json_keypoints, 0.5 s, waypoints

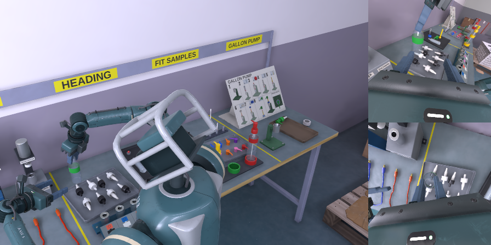R 602 -164 209, 34 1 -94, 1 -100 -1, 22. L 562 -25 184, -7 -97 -24, -100 7 -1, 76. Base. Camera -298 633 1052, 37 -77 -51, -90 -44 0
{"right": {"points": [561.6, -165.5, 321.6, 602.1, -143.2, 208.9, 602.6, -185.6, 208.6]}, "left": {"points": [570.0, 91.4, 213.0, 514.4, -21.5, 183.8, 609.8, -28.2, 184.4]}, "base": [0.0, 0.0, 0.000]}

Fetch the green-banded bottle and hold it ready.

{"right": {"points": [515.7, -111.4, 326.4, 553.9, -94.4, 213.4, 557.0, -114.1, 213.3]}, "left": {"points": [569.3, 86.8, 213.0, 512.2, -25.3, 183.8, 607.5, -33.2, 184.4]}, "base": [0.0, -0.1, 0.000]}
